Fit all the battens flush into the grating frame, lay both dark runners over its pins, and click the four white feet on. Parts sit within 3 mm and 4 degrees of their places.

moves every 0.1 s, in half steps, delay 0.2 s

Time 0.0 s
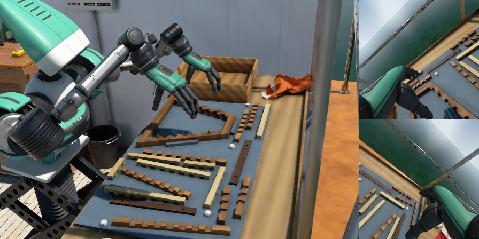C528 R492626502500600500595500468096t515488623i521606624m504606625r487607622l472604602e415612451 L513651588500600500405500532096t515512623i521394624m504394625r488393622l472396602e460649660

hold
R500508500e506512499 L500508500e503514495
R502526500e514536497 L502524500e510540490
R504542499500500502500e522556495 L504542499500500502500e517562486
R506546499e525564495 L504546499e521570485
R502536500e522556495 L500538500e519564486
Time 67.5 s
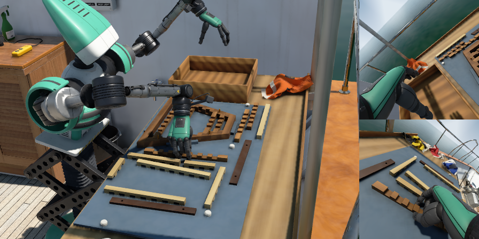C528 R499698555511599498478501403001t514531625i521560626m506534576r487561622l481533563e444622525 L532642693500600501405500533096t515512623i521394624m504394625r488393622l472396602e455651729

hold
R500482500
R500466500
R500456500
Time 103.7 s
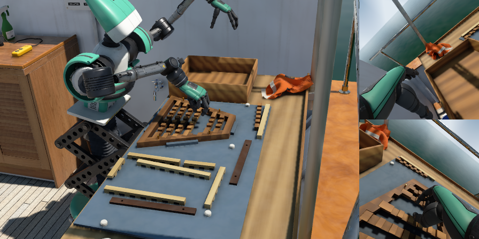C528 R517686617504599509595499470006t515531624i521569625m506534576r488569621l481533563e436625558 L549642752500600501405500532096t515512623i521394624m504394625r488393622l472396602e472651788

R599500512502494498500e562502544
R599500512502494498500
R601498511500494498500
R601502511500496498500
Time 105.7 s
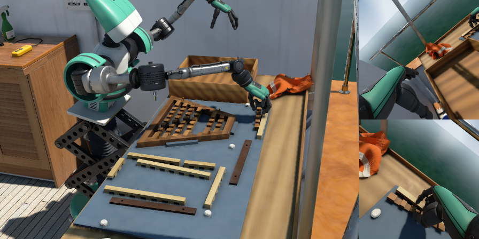C528 R573692625497599514598506481006t515531624i521569625m506534576r488569621l481533563e470639592 L550642752500600501405500532096t515512623i521394624m504394625r488393622l472396602e473651788

R496506499503502505500
R498508498
R494508501
R490504502r499500500
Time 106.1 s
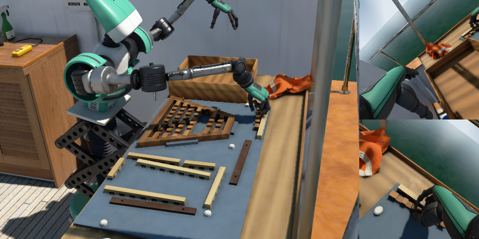C528 R572693625492598517597511480006t515531624i521569625m506534576r488569621l481533563e471640592 L550642752500600501405500532096t515512623i521394624m504394625r488393622l472396602e473651788

R486502503r499500501
R486502503r499500501
R486502503i500499500
R486502503
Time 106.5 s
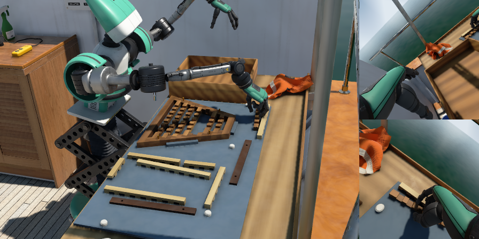C528 R570694626492598517597511480006t515531624i521569625m506534576r487569622l481533563e470640590 L550642752500600501405500532096t515512623i521394624m504394625r488393622l472396602e473651788

R486502503
R488500502i500499500r501500500
R494490501r502499499
R500482500500500498500
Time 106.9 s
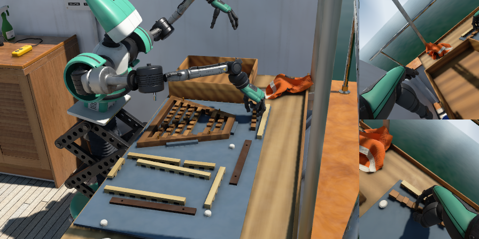C528 R567694626493598517597511480006t515531624i521568625m506534576r487569622l481533563e468639587 L549642752500600501405500532096t515512623i521394624m504394625r488393622l472396602e473651788

R504482501496500491500
R505490503493498485500i500501500r499501500e495480495
R503496505493498487500e493482495
R503498504494500489500
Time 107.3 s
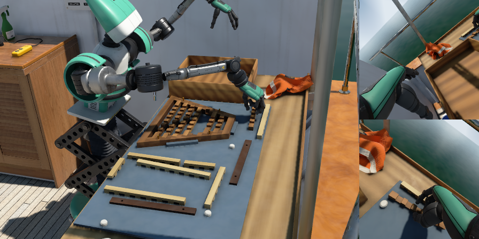C528 R567692627497599515598506480005t515531624i521568625m506534576r489568621l481533563e467636586 L550642752500600501405500532096t515512623i521394624m504394625r488393622l472396602e473651788

hold
hold
hold
hold
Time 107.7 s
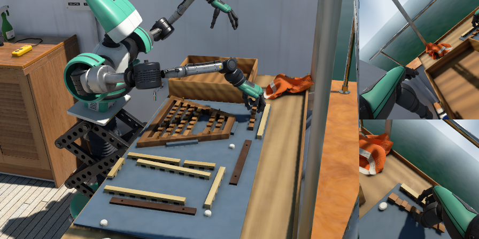C528 R568691627503599512598499480006t515531624i521569625m506534576r488569621l481533563e467635586 L550642752500600501405500532096t515512623i521394624m504394625r488393622l472396602e473651788

hold
hold
R500500498
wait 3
R502512500
R502524498500502500500
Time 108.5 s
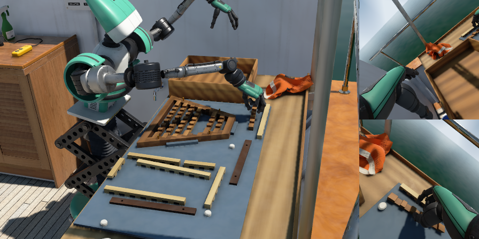C528 R568691627503599512598500480006t515531624i521569625m506534576r488569621l481533563e467635586 L550642752500600501405500532096t515512623i521394624m504394625r488393622l472396602e473651788

R500528498
R500522498
R500512500
hold
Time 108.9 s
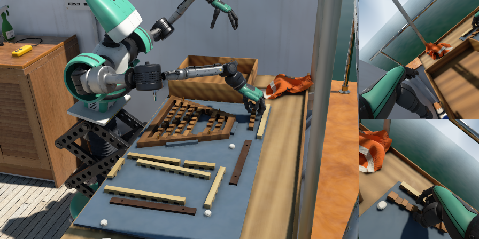C528 R568696626503599512598500480006t515531624i521569625m506534576r488569621l481533563e467637586 L550642752500600501405500532096t515512623i521394624m504394625r488393622l472396602e473651788

R500500500r500500501
hold
Rt500502500i500493500r500497500
Ri500492500r500487499
Rr500486499
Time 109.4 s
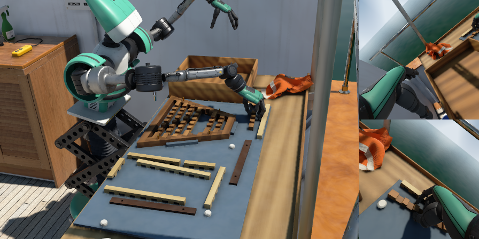C528 R569697626503599511598499480005t515531624i521567626m506534576r488568622l481533563e467638586 L549642752500600501405500532096t515512623i521394624m504394625r488393622l472396602e473651788

Ri500496500r500494500
Rt500503499i500496499r500500499
Rt501506499i500496499r500503499
Rt501508498r501504499
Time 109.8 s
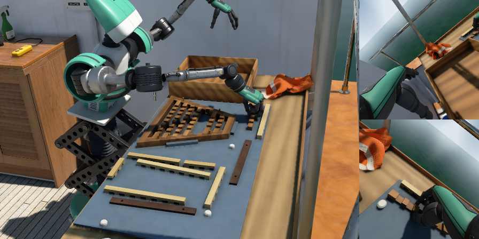C528 R569697626503599512598500480002t515530625i521561626m506534576r487559622l481533563e467638586 L549642752500600501405500532096t515512623i521394624m504394625r488393622l472396602e473651788

Rt501509498i499496498
Rt501510498r500501500
Rt501510498i499494497r499499501
hold
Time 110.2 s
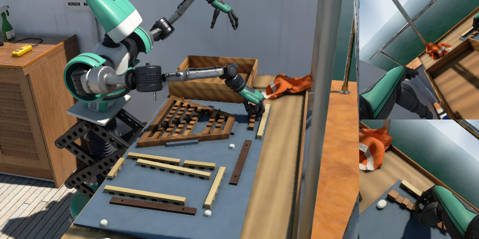C528 R569697626503599512598500480000t515533624i521562625m506534576r488563621l481533563e467638586 L550642752500600501405500532096t515512623i521394624m504394625r488393622l472396602e473651788

hold
R498482500
R498464500
R498452500
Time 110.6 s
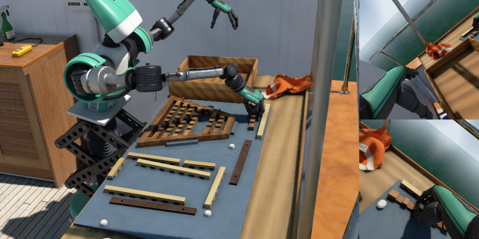C528 R569696626503599512598500480000t515534625i520563625m506534576r487563622l481533563e467637586 L550642752500600501405500532096t515512623i521394624m504394625r488393622l472396602e473651788

R492454500
R468458492
R437468485500502500500e461462451
R413482477500504500500e443462434
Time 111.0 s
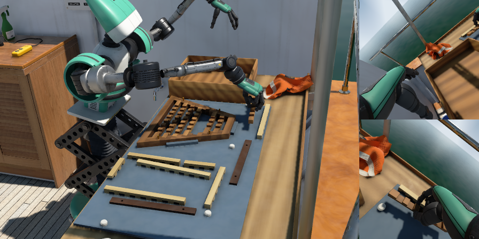C528 R566687626503599511598499480000t515534625i520563625m506534576r487563622l481533563e465633583 L550642752500600501405500532096t515512623i521394624m504394625r488393622l472396602e473651788

R397492475500504500500e436472430
R392500474500504502500e430484431
R393500476500504502500e428486438
R391502476500504502500e424492442
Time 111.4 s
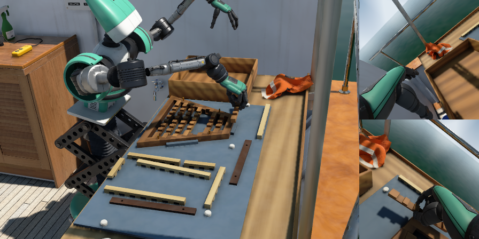C528 R545684621504599511597499477000t515534625i520563625m506534576r487563622l481533563e451626568 L549642752500600501405500532096t515512623i521394624m504394625r488393622l472396602e472651788

R393500476500504502500e421494447
R399502476501504504500
R412504480
R440518486500502502500
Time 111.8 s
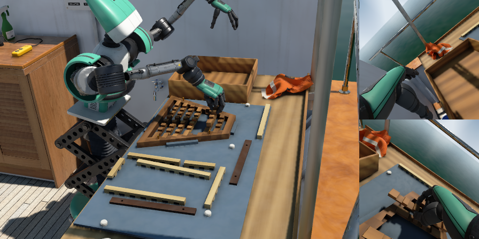C528 R523684615504599511596499473000t515534625i520563625m506534576r487563622l481533563e435625557 L550642752500600501405500532096t515512623i521394624m504394625r488393622l472396602e472651788

R470528494
R489522498
hold
R500500500
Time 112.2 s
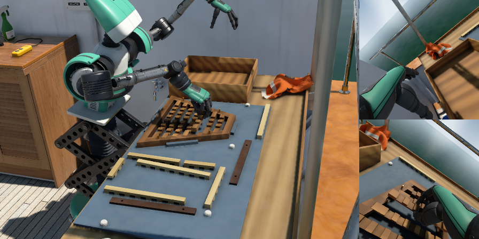C528 R515688613504599511596499472000t515534625i520563625m506534576r487563622l481533563e429628553 L550642752500600501405500532096t515512623i521394624m504394625r488393622l472396602e472651788

hold
R500500500
R500504500498500502500
R500506502499498504500
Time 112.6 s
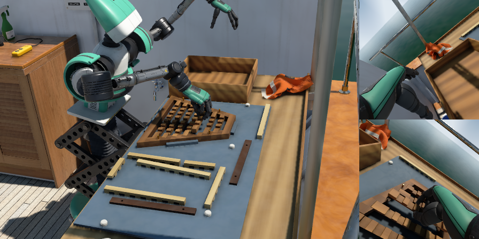C528 R515689613504599511596500473000t515534625i520563625m506534576r487563622l481533563e429628553 L549642752500600501405500532096t515512623i521394624m504394625r488393622l472396602e472651788

R500506502499498504500
R500506502497498505500
R498506500497498505500
R500506500
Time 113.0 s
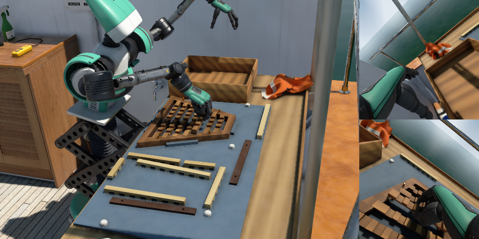C528 R515690613500600510596502474000t515534625i520563625m506534576r487563622l481533563e431628554 L550642752500600501405500532096t515512623i521394624m504394625r488393622l472396602e472651788

R500506500498500502500
R500506500
R500504500
R500502502
